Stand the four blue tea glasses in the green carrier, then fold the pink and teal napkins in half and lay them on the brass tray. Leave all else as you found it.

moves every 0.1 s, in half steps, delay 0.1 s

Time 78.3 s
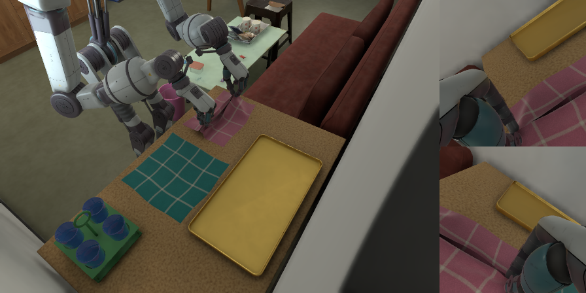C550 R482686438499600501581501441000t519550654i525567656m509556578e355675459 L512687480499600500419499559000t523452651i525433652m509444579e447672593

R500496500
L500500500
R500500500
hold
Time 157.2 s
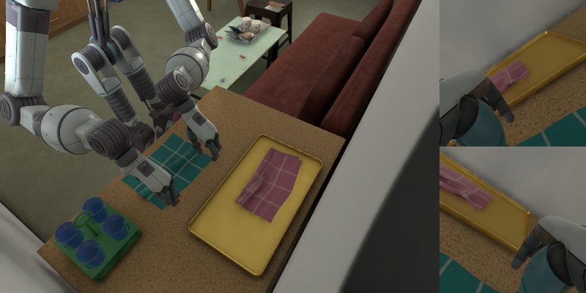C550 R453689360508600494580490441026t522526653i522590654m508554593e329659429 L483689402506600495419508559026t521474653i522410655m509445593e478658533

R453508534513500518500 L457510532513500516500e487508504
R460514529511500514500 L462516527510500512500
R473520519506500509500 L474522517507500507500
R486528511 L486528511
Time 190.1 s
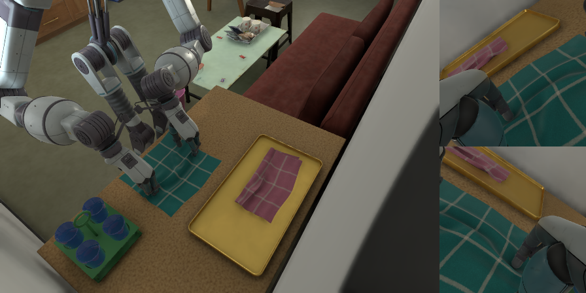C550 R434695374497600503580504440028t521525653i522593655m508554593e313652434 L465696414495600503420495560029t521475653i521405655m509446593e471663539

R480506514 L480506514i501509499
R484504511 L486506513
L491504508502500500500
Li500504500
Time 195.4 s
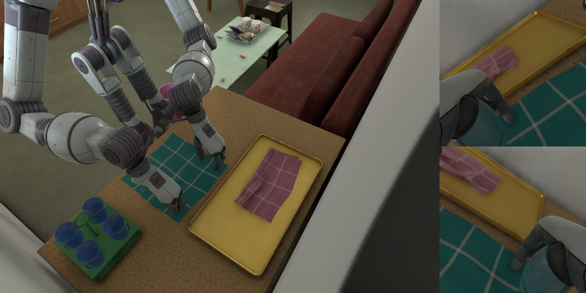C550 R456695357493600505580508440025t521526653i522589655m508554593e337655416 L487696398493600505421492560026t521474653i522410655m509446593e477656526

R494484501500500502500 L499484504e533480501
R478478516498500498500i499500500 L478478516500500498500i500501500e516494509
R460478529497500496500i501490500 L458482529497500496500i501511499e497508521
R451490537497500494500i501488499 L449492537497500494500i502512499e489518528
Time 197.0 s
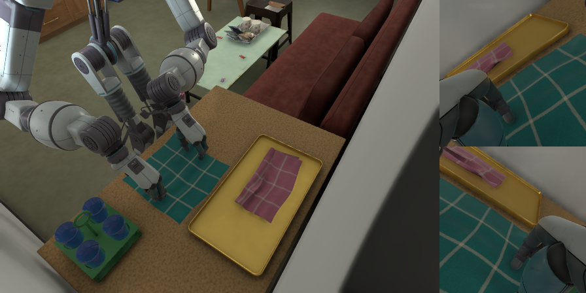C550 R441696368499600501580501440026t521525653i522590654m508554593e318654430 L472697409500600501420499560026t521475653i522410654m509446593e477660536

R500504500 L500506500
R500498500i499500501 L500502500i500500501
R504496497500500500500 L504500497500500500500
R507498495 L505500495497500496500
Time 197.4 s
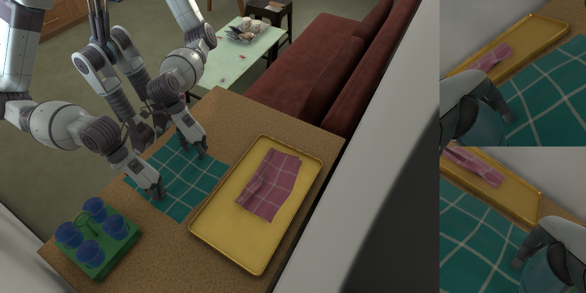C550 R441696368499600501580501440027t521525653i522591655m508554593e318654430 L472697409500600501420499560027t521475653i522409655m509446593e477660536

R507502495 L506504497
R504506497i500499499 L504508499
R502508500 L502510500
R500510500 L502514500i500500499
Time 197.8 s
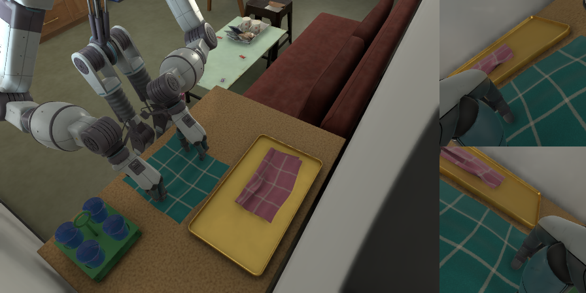C550 R442696367500600500580501440026t521526653i522590655m508554593e319654430 L473697408501600500420501560027t521475653i522410655m509446593e477660536

Lt500498500
hold
R500510500 Lt500499500i500501500
Lt500496500i500505500m500500499
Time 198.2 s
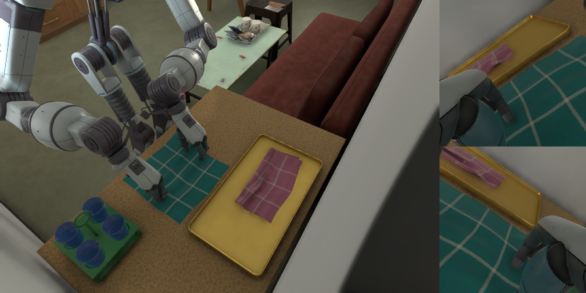C550 R442696367500600500580500440026t521525653i522591654m508554593e319654430 L473697408500600500420500560027t521475653i522410654m509446593e477660536

Lt501491499i501509499m500500496
L502512500t501487498i502513498
L502510500t501488498i501511498m500500496
R500508500 L504508499500500500500t501495500i500500501m500500496
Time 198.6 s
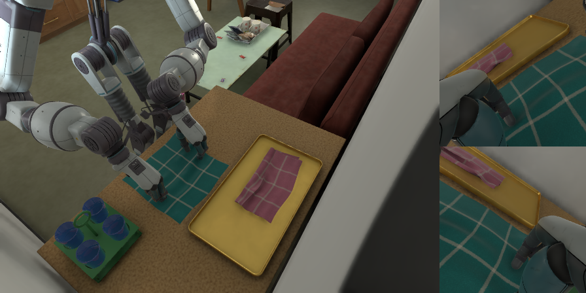C550 R442696367500600500580500440026t521526653i522591654m508554593e319654430 L473697408500600500420500560020t521473653i523419653m509446589e477660536

Ri500498501 L504506499t500500501i499492502m500500496
L502506500500500500500t500501501i499493502m500500498
R498510500500500500500t500501500 Lt500499500i499495501m500500502
Li499497501m500500504
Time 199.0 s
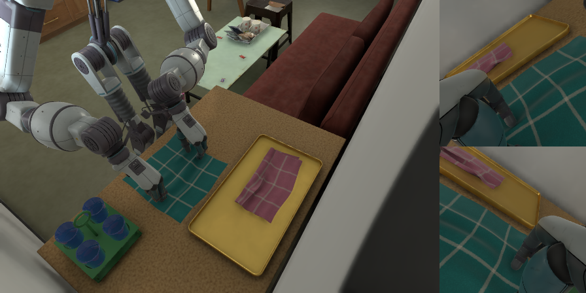C550 R442696367500600500580500440026t521525653i522589655m508554593e319654430 L473697408499600500420499560018t522471653i523418654m509446585e477660536

Lm500500505
L502508500
Ri500500499 Lt500499500
Rt500502500i501495499 Lt500497500i500499500m500500501
R498510500t500505500i501493500 L500508502t500493499i500503499m500499500
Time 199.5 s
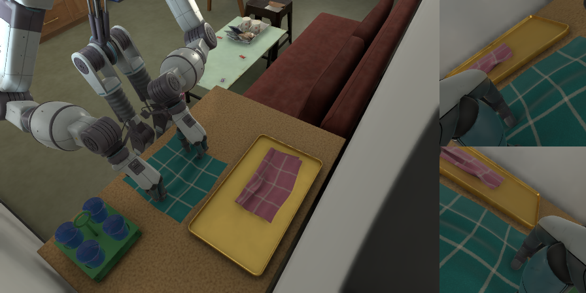C550 R442696367501600499580499440026t521526653i522590655m508554593e318654431 L473697408500600500420500560018t521471653i523419654m509446590e476660537

R496508503i500495500 L498510502t501488498i501508498m500500497
R494510503t500505500i500494500 L498508502t501485497i502512497m500500496
R494510503t500505500i501491499 L499508504m500500496
R492510503i501491499 L498508502t501489498i501506499m500500496
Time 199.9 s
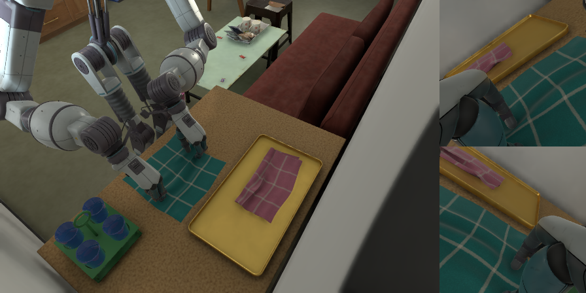C550 R442696367501600499580499440021t521530653i522590656m508554593e318654431 L472697409499600500420499560009t522465652i524425653m509446588e476660537

R493510505t500505500 L496506503t500493499i500503500m500500496
R493510505t500505500i501492500 L496508503t500494499i500503500m500500496
L496508503t500493499i500504500m500500496
R494508503t500504500i501491500 L496508503t501493499i501505499m500500496
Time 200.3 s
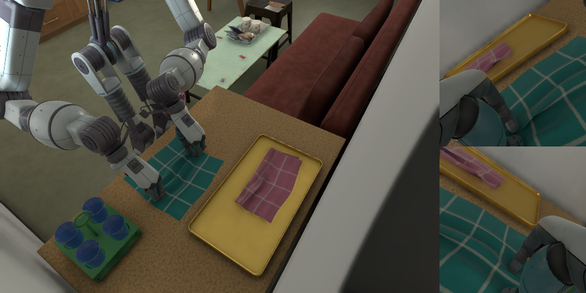C550 R441696368501600499580499440015t521535653i522586656m508554593e317654432 L471697409499600500420499560000t522457651i525430652m509446583e476660537

R493510505t500504500i502488499 L498508502t501494499i501504499m500499497
R491510506t500505500i502487499 L496510503t501493499i501505499
Ri501491498 L496508503m500499499
R493512505t500505500 L498508502i500504499
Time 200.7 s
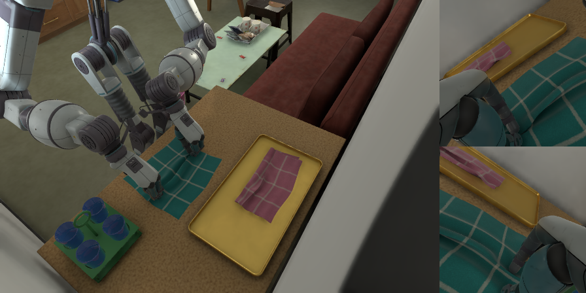C550 R440696368501600499580499440008t522540653i523582657m508554593e316654432 L471697410499600500420499560000t522452651i526434652m509445579e475661538

R493512505t500504500 Lt501494498i501506498
R491510506t500505500
Rt500505500i501494499
Rt500505500i501495499
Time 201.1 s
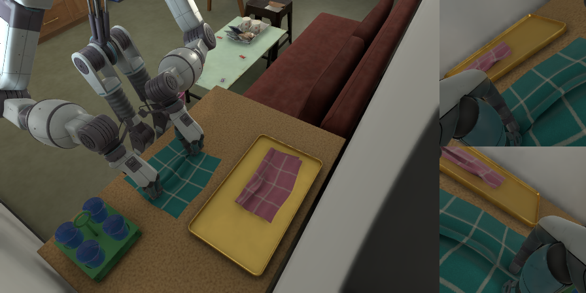C550 R440696369501600499580499440003t522545654i523582656m508554593e315653433 L470697410500600500420500560000t522450650i526434652m509444579e475661538

Rt500505500
Rt499505500
R496508503t499505500
Rt500502499i501494498
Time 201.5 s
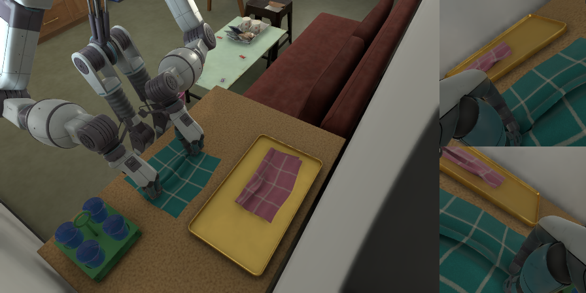C550 R439696369501600499580499440000t522551654i523582656m508554593e315653433 L471697410500600500420500560000t522450650i526434652m509444579e475661538

Rt501506497i502488497m500500498
R496508501t501510496i502484496m501499496
Rt501512495i503483495
Ri502486496m500500496
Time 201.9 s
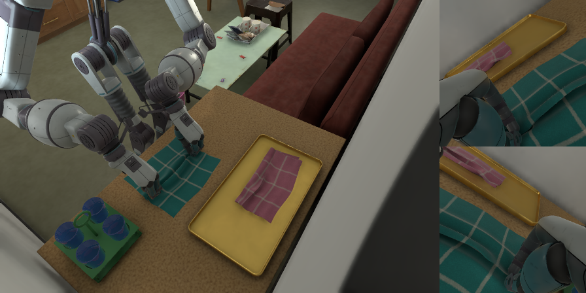C550 R439696369501600499580499440000t522556652i524576654m508554591e315653433 L471697410500600500420500560000t522450650i526434652m509444579e475661538

Rm500500496
R498506500m500500496
Rm500500496 L498506502
R500504500m500500496 L500504502
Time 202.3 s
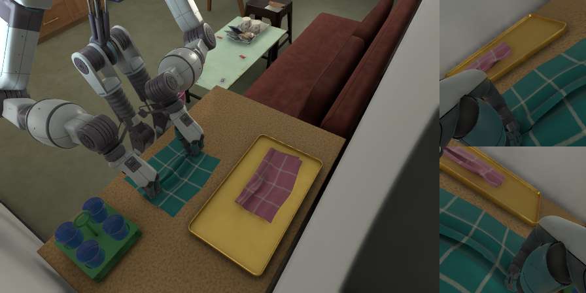C550 R439696369500600500580499440000t522556652i524575655m509554586e315653433 L471697410500600500420500560000t522450650i526434652m509444579e475661538

Rm500500496
Rm500500496
Rm500501497
R498504500500500500500
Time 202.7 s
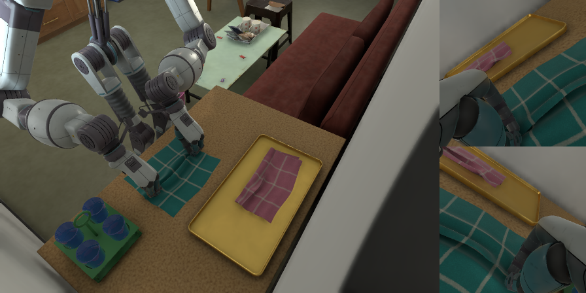C550 R439696369500600500580500440000t522556652i524575655m509554582e315653433 L471697410500600500420500560000t522450650i526435652m509444579e475661538

Rm500502498
hold
hold
R500496500 L498498500
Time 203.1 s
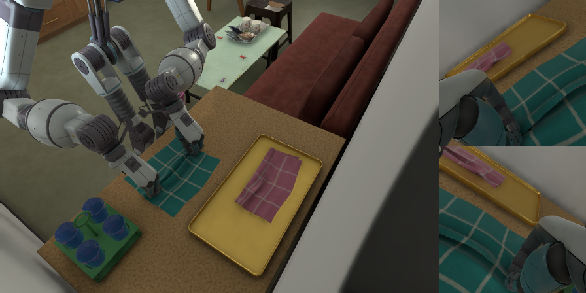C550 R439696369501600499580499440000t522556652i524575655m509556579e315653433 L471697410500600500420500560000t522450650i526435652m509444579e475661538

R500490500 L498490500
R500480500 L500480500
R500474502 L500476500
R500474502502500502500 L498474498
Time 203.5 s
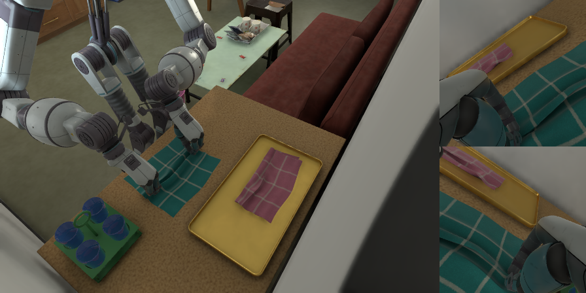C550 R439693369500600500580499440000t522556652i524575655m509556579e315653432 L471694410500600500420500560000t522450650i526434652m509444579e476661538

R500480500 L498480498t499505503i498494503m500501514
Lt499503503i498496503
L500498500i499497502
R500500500 Lt500497501i500503501
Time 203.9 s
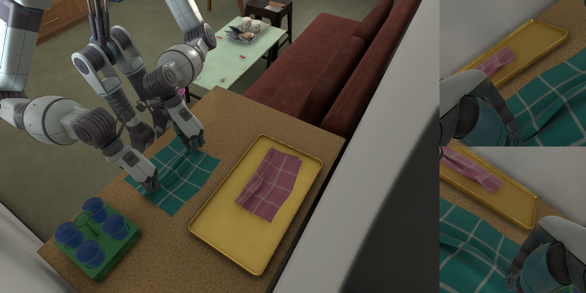C550 R439689369500600501580501440000t522556652i524575655m509556579e315652430 L470691410500600500420500560000t521453653i524430655m509446591e476660536

R500498500 Lt500502500i500498500
R500496500 Lt500507500i499494500
R500494500 L500500500t500511500i499490500
R500492500 L500498500t500512500i498488500
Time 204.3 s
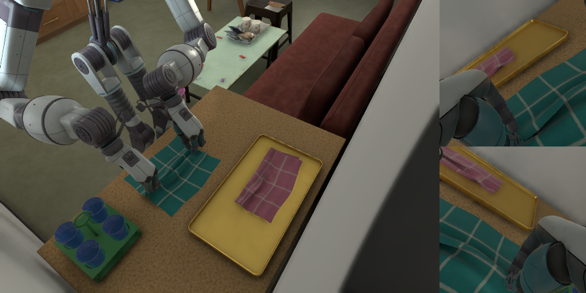C550 R439689369500600501580501440000t522556652i524575655m509556579e315652430 L470691410500600500420500560000t521456653i524428655m509445593e476660536

R498490500 Lt500512500i498488500
R498486500 L500498500t500512500i498489499
R500484500 L500498500t500510500i499490500
R500482500 L500496500
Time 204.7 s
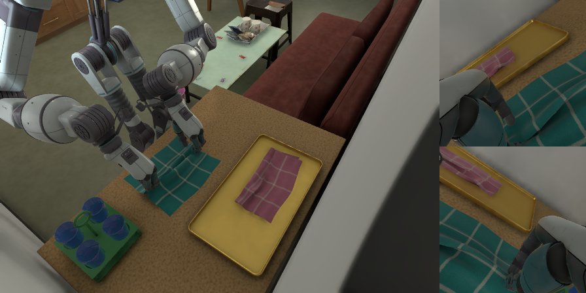C550 R439686370500600501580501440000t522556652i524575655m509556579e315651429 L470690410500600500420500560021t521470653i522413655m509445593e476660536

R500484500498500500500
R500490500 L500498500
R500498500500500500500 L498498500
hold
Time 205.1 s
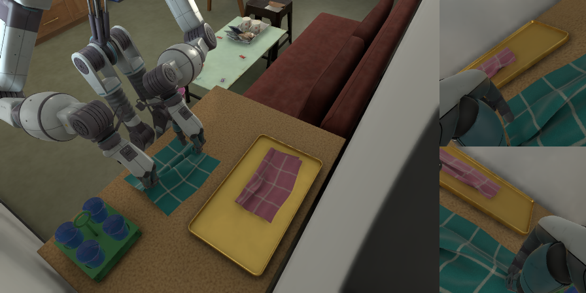C550 R439683370500600500580500440000t522556652i524575655m509556579e315651428 L470690410500600500420500560027t521475653i522409655m509445593e476660536

L500498500
hold
L500498500
hold
